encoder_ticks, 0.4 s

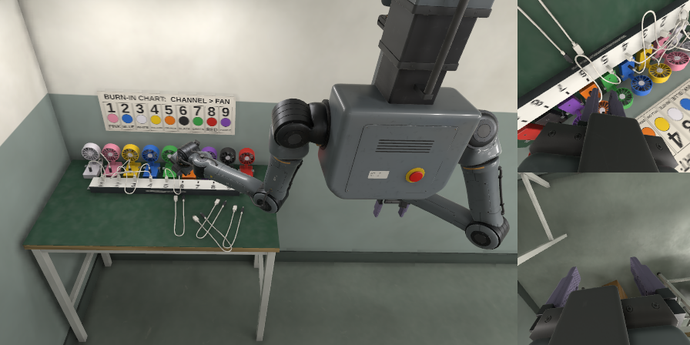R joints -25 26 -33 127 70 -97 -30, 219 -235 126, 0 0 -100, 0 -100 0, 94. L joints 11 -1 56 91 -13 -63 99, 443 619 155, 51 31 -80, 43 71 55, 21. Torso joints 598. Base. Camera -762 420 1133, 77 -9 -63, -7 -100 7
1768,2343,1674,3492,2850,950,1709,94,2172,2034,2688,3086,1901,1337,3173,21,598,0,0,2048

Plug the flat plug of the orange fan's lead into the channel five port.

1768,2342,1675,3492,2850,949,1709,94,2256,1974,2864,3072,1778,1367,3226,21,598,0,0,2048
